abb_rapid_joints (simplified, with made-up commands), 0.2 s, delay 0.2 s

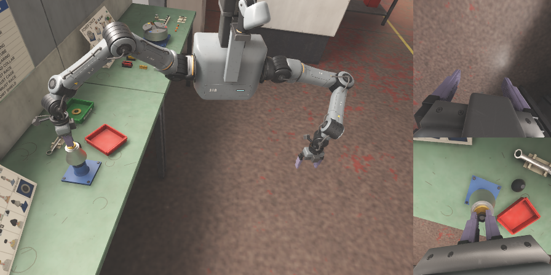R joints 145 32 119 92 24 43 24, 294 -710 1122, 0 0 -100, -95 -32 0, 18. L joints -10 82 -11 119 -75 -18 117, 298 444 917, 0 0 -100, 0 -100 0, 94. Torso joints 498. Base. Camera 1147 -259 2043, -68 12 -72, 9 99 8
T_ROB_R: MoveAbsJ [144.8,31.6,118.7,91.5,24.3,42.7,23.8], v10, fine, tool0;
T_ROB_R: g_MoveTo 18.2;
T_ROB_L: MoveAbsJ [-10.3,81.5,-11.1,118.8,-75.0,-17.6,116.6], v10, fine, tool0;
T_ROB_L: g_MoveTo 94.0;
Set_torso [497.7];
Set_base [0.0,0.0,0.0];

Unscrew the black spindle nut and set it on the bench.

T_ROB_R: MoveAbsJ [136.7,29.1,112.9,89.7,40.1,39.7,-17.9], v200, fine, tool0;
T_ROB_R: g_MoveTo 0.2;
T_ROB_L: MoveAbsJ [-10.2,81.4,-11.2,118.8,-75.0,-17.7,116.5], v10, fine, tool0;
Set_base [0.0,-0.1,0.0];
